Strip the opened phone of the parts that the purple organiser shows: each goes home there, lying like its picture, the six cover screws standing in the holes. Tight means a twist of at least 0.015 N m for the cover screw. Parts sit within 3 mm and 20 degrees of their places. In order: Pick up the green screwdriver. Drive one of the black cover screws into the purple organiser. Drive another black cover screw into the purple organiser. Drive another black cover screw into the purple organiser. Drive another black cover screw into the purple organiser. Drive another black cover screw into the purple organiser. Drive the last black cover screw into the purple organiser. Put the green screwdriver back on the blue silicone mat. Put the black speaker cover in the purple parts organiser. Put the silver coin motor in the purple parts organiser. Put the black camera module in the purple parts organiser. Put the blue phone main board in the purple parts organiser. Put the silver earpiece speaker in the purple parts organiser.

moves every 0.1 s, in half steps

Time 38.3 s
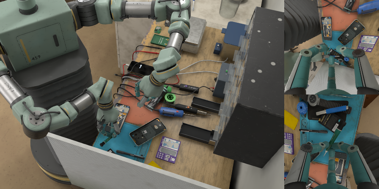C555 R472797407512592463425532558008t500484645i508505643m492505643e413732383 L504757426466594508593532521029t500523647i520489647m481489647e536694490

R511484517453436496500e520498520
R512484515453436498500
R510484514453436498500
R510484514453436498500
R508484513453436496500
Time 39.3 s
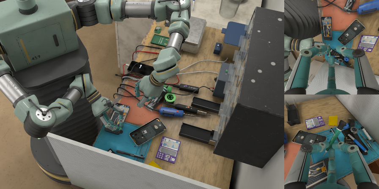C555 R478791412561558446421539453008t500484645i508505643m492505643e414733384 L504757426466594508593532521029t500523647i520489647m481489647e536695490

R510484511453436496500e477488473
R511484509453434496500e473482468
R511484509454434497500e470480466
R512482508453434498500e467472462
R509482508456438498500e467468462
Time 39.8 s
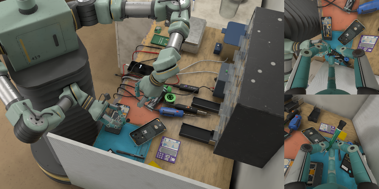C555 R482788415586539467459513410008t500484645i508505643m492505643e408731378 L504757426466594508593532521029t500523647i520489647m481489647e536695490

R506486506468456498500e479474474
R502492504482476498500e490486489
Re498494496
hold
hold
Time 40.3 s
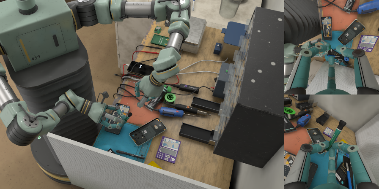C555 R484786416592534479478500402008t500484645i508505643m492505643e405728375 L504757426466594508593532521029t500523647i520489647m481489647e536695490

hold
Rt500515492
hold
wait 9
L475512479496498499500
L454528461492498502500
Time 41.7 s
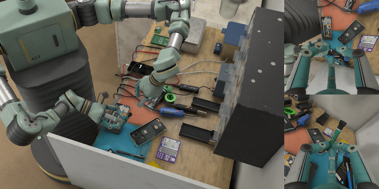C555 R484786416592534479478500403008t500484645i508505644m492505643e405728375 L503757425466594507593532521029t500523647i520489647m481489647e536695490

L440544449489498502500
L444548454490498501500
L456548469493498500500
L465548484
L473548497
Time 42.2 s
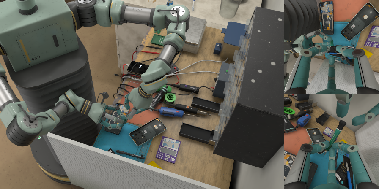C555 R484786415592534479478500403008t500484645i508505644m492505643e405728375 L493767416465594502592534520029t500523647i520489647m480489647e535701482

L478546500
L480546501
L480542501
L484530502
L490514501
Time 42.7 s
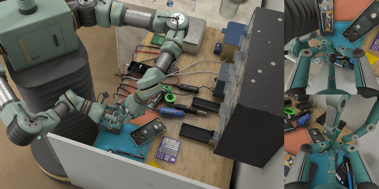C555 R484786416592534479478500403008t500484645i508505644m492505643e405728375 L489777416465594501592534520029t500523647i520489647m481489647e535706479

hold
hold
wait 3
L497498498
L496498495
hold
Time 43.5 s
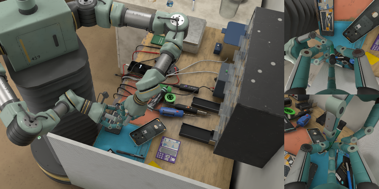C555 R484786416592534479478500403008t500484645i508505644m492505643e405728375 L489778416465594501592534520029t500523647i520489647m480489647e535707479

L497496498
hold
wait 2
Lt500495500i495503500m505503500
hold
Lt500495500i495503500m505503500
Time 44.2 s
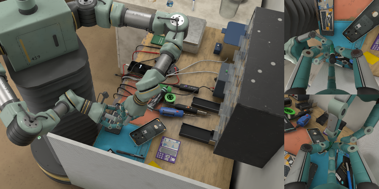C555 R484786416592534479478500403008t500484645i508505644m492505643e405728375 L489778416465594501592534520021t500519647i516491647m484491647e535707479

Lt500495500i494503500m505503500
Lt500495500i495503500m505503500
Lt500494500i494503500m505503500
Lt500500499i494503499m506503499
Lt500501499i499501499m506503499
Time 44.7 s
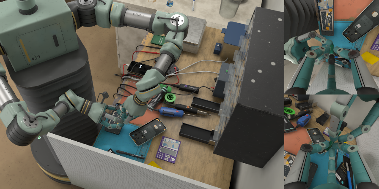C555 R484786416592534479478500403008t500484644i508505644m492505643e405728375 L489778416465594501592534520011t500516647i511493648m490494647e535707479

Lm506503499
Lt500487495i486508492m511507493
Lt500477489i474515482m522513483
Lt500474486i470517478m525515479
Li472517478
Li473517479
Lm524516479
hold
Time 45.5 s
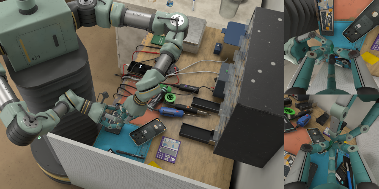C555 R484786416592534479478500403008t500484644i509505644m492505643e405728375 L489778416465594501592534520006t500514647i509493647m493495646e535707479

hold
hold
hold
Li474518479
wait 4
Rt500509495i499496498m502495497
Rt500501500i500499500m500499500
Rt500498500i501501500m499501500 Li474519479m523517479
Rt500497500i503501500m497501500
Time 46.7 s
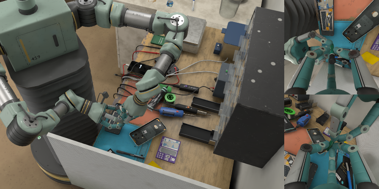C555 R484786416592534479478500403009t500483645i508506644m492506644e405728375 L489778416465594501592534520006t500514647i510494647m493495646e535707479

Rt500496500i504502500m496501500
Rt500493500i510504501m490504501
Rt500493501i511505502m489505502
Rt500496502m491505503
Ri506503502m494503502
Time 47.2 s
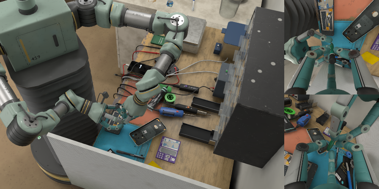C555 R484786416592534479478500403027t500476645i517511644m482510645e405728375 L489778416465594501592534520006t500514647i510494647m493496646e535707479

Rt500499501i506502502
Ri505502502
Ri505502502 Li475519480m522517480
Ri505501502
hold
hold
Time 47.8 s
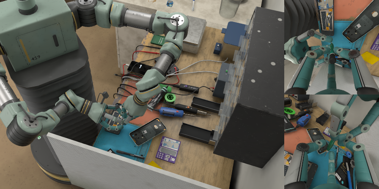C555 R484786416592534479478500403036t500474646i523514647m478512646e405728375 L489778416465594501592534520006t500514647i510494647m493496646e535707479

R471486508
R443476511i503499500
R412472500503504502500
R396476480507510504500i500499499
R388484449513518506500i498500499e401512447
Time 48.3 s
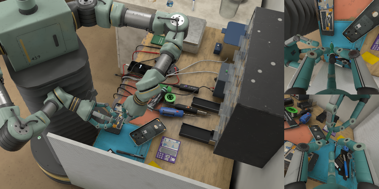C555 R470782415590536477475502403037t500474646i525513647m478512646e398730370 L489778416465594501592534520006t500514647i510494647m493496646e535707479

R389490425516524508500i497500499e373514442
R388496408520528510500i498500500e361502443
R388498404520528510500e345500449 Lt501475485i475519480m521517481
R387498405520528510500e346484457
R394498410518526509500e349478469
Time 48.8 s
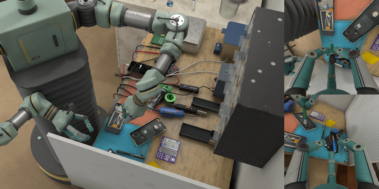C555 R446782395582547466456512411036t500474646i523513647m478512646e368731359 L489778416465594501592534520006t500514647i510494647m493496646e535707479

R424496437513520506500e393478481
R460498467507510504500e442488493
R488498492
hold
L499498502
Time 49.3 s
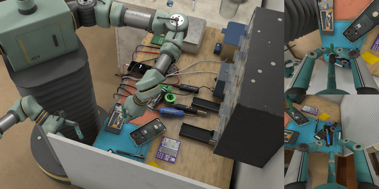C555 R438782389578550463450515415036t500474646i523513647m478512646e354729357 L489778416465594501592534520006t500514647i510494647m493496646e535707479

L492500505499498497500
L460514522501492479500
L423530541502486461500
L396542554503482447500t501474484i476520480m520518481
L392542556503482444500t501472481i473521476m524519477
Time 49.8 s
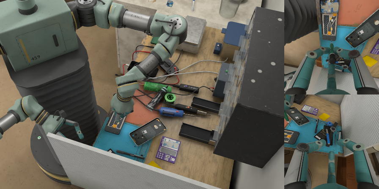C555 R438782389578550463450515415036t500474646i523513647m478512646e354729357 L477784422486599500595513527006t500514647i510494647m493496646e533705472

L422530540500486460500t501469479i470523472m527521474
L457514522t501467476i467524468m529522469
Lt501470480i469523471m528521472
L499498504t501475485i475520479m521518480
Lt501476486i476520481m520518482
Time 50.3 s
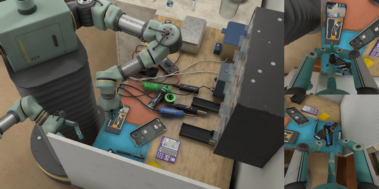C555 R438782389578550463450515415036t500474646i523513647m478512646e354729357 L470787426500600500595500532006t500514647i510494647m493496646e527702458

Lt501476486
Lt501474484
hold
hold
hold
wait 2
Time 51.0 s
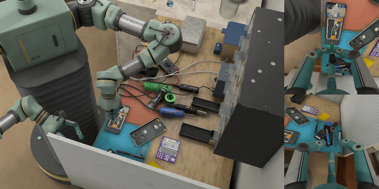C555 R438782389578550463450515415036t500474646i523513647m478512646e354729357 L471787426500600500595500532006t500514647i510494647m493496646e527703459

L499476502500548500500t501473483i476520480m520517482
L497458501500596500500
L493454500500638500500
L488470500500648500500t501471481i473522476m523519479
L486486500500650500500t501468478i470523472m526521475
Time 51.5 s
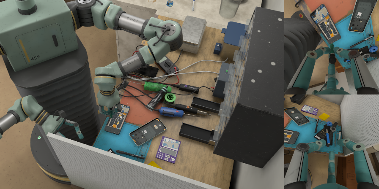C555 R438782389578550463450515415036t500474646i523513647m478512646e354729357 L470780426500600500591500458006t500514647i510494647m493496646e527700459

L486494500500650500500t501466476i467524468m529522471
L486498500498650499500t501468477
L484498502498650499500t501468477m528522471
L483498501500648500500t501468477
L482498502500648500500
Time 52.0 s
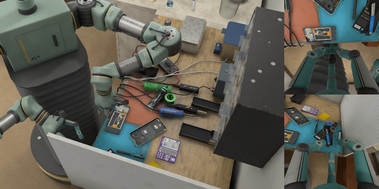C555 R438782389578550463450515415036t500474646i523513647m478512646e354729357 L467780426500600500505500400006t500514646i509494647m493496646e527705457

L483498501500650500500
L482500502500650500500
L483504504500650500500
L483512504500644500500
L489536502500620500500
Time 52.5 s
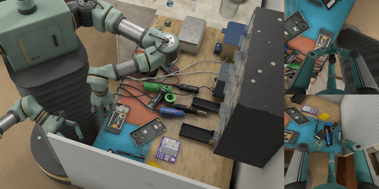C555 R438782389578550463450515415036t500474646i523513647m478512646e354729357 L463782426500600500414500449006t500514646i509494647m493496646e526712455

L492556502500588500500
L496554502500550500500
L499536502t501470479i471524471m525521475
L500518500t501475485i477521480m519518483
L499510502t501475485i478521480m518517484
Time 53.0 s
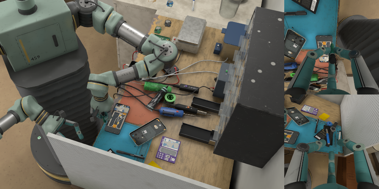C555 R438782389578550463450515415036t500474646i523513647m478512646e354729357 L463791426500600500403500477006t500514647i509495647m493496646e525722456

Lt501475485
Lt501473483
Lt501472483
Lt501473483m518517484
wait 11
L503496502
L506494502
L506496502t501473483i478521481m517517485
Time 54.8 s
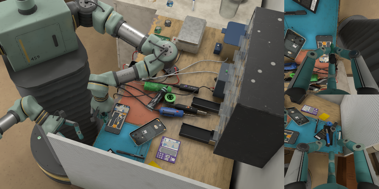C555 R438782389578550463450515415036t500474646i523513647m478512646e354729357 L463791426500600500403500477006t500514647i510495647m493496646e525722456

L502500501
hold
L499500502t501473483
Lt501473483
Lt501473483
Lt501473483
Lt501473483
Lt501473483
Lt501473483
Lt501473483m516517485
Lt501473482
Lt501472482
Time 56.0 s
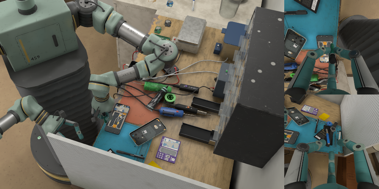C555 R438782389578550463450515415036t500474646i523513647m478512646e354729357 L464791426500600500403500477006t500514647i510495647m492496646e525722457

Lt501472482
L497500501t501473483
L496504502t501473483
L496508502t501473483e499518504
Lt501473482
L499502502t501472482
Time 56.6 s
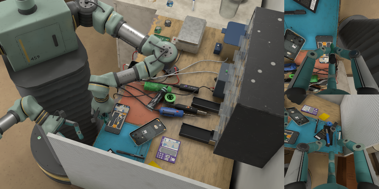C555 R438782389578550463450515415036t500474646i523513647m478512646e354729357 L463793426500600500403500477006t500514647i510495647m492496646e525724457

Lt501472483
Lt501473483i479522481
L499498502t501473483
Lt501473483
Lt501473483
Lt501473483
L501498503t501473483
Lt501473483m516517486
Lt501473483
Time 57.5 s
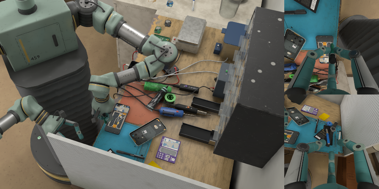C555 R438782389578550463450515415036t500474646i523513647m478512646e354729357 L464793426500600500403500477006t500514647i510495647m492496646e525725457

Lt501473483
Lt501473483
Lt501473483
Lt501472483
L498494503t501472483
Lt501473483
L499500504t501472482
L501506503500480500500t501472482
L501506503500434500500t501472482
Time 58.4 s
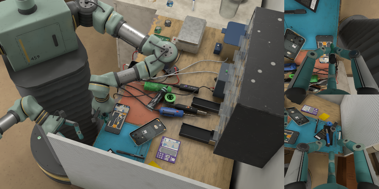C555 R438782389578550463450515415036t500474646i523513647m478512646e354729357 L464793426500600500403500475006t500514647i510495647m492496646e525725458

L499502502500390500500t501472482m515517486
L499498502498364499500t501472482
L498498503498356499500t501470480i476523477m519519483
L498498503498354499500t501468477i472525473m522520479
L498498503500354500500t501466475i470526469m526521475
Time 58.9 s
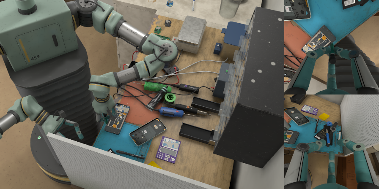C555 R438782389578550463450515415036t500474646i523513647m478512646e354729357 L464794426500600500460500408006t500514647i509495647m492497646e525721457

L499496502500354500500t501467476e501488496
L499496502500354500500t501467476
L497496501500354500500t501467476m525522475
L497498501500354500500t501467476
L496498502500354500500t501467476
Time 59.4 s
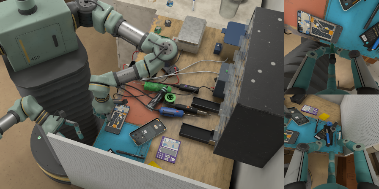C555 R438782389578550463450515415036t500474646i523513647m478512646e354729357 L464794426500600500561500421006t500514646i509495647m493497646e525718455

L499498502500354500500t501467476
L499496502500354500500t501467476e498490496
L497498501500354500500t501467476
L497498501500354500500t501467476
L497498501500354500500t501467476
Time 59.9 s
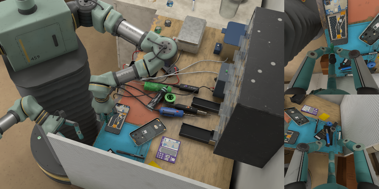C555 R438782389578550463450515415036t500474646i523513647m478512646e354729357 L463794426500600500599500515006t500514646i509495647m493497646e524715454

L499498502500354500500t501467476
L499498502500354500500t501467476m525521476
L499498502500354500500t501467476e498492496
L500496500500354500500t501467476
L500498500500354500500t501467476
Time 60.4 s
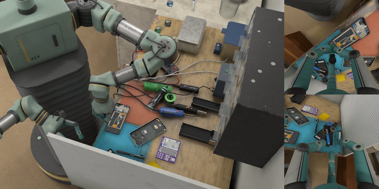C555 R438782389578550463450515415036t500474646i523513647m478512646e354729357 L463794426500600500534500594006t500514646i509495647m493496646e524712453

L500498500500354500500t501467476
L499498502500354500500t501467476
L499496502500354500500t501467476
L499498502500354500500t501467476e498492496
L499494502500376500500t501467476m524521476
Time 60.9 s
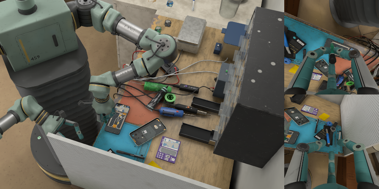C555 R438782389578550463450515415036t500474646i523513647m478512646e354729357 L463794426500600500434500575006t500514646i509495647m493496646e523709451

L499490502500420500500t501467476
L501484503t501467476
Lt501468478i472526472m522521479
Lt501473483i478523480m515518486
Lt502474484i479522481m514517487
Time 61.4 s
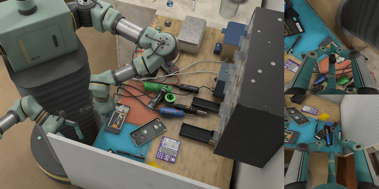C555 R438782389578550463450515415036t500474646i523513647m478512646e354729357 L464792426500600500412500548006t500514646i509495647m493497646e523707451

Lt502474484
Lt501473483
L497496501500522500500t501472482
L497494501500566500500t501472482
L497494501500610500500t502473483
L498494503498636499500t502473483e501518506
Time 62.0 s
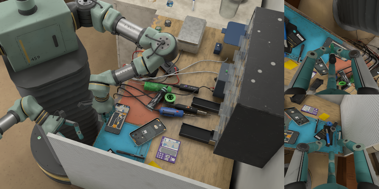C555 R438782389578550463450515415036t500474646i523513647m478512646e354729357 L463792426500600500438500579006t500514647i510495647m492497646e523707451

L498496503498644499500t501470480i476523477m518519483
L498498503500646500500t501468477i473525473m522520479
L499498502500646500500t501466475i470526469m525522475
L499498502500646500500t501467476m525522476
L498498503500646500500t501467476e505518508
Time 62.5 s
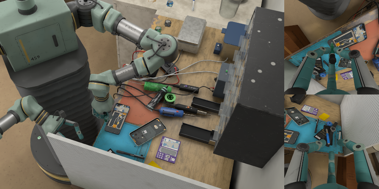C555 R438782389578550463450515415036t500474646i523513647m478512646e354729357 L463791426500600500539500592006t500514646i509495647m493497646e524711453

L498498503500646500500t501467476
L498498503500646500500t501467476
L501498503500646500500t501467476
L499498502500646500500t501467476e503518507
L501498503498646499500t501467476
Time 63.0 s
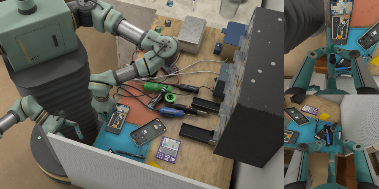C555 R438782389578550463450515415036t500474646i523513647m478512646e354729357 L463791426500600500599500511006t500514646i509495647m493497646e525714454

L499498502498646499500t501466476
L499496502500646500500t501466476e502524508
L499496502500646500500t501467476
L501498503500646500500t501467476
L501498503500646500500t501466476m524521477
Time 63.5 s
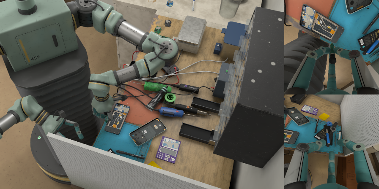C555 R438782389578550463450515415036t500474646i523513647m478512646e354729357 L464791426500600500557500418006t500514646i509495647m493497646e525718456

L501498503498646499500t501466476
L499498502500646500500t501466476
L500498500500646500500t501467476
L500498500500646500500t501466476
L500498500500646500500t501466476e499526509
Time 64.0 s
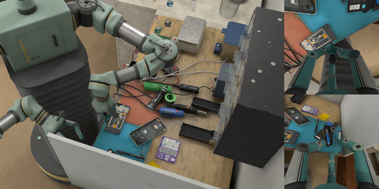C555 R438782389578550463450515415036t500474646i523513647m478512646e354729357 L464792426500600500456500410006t500514646i509495647m493497646e525722457

L497496501500646500500t501466476
L497498501500646500500t501466476
L497498501500624500500t501466476
L499502502500580500500t501466476
L499502502t501466476
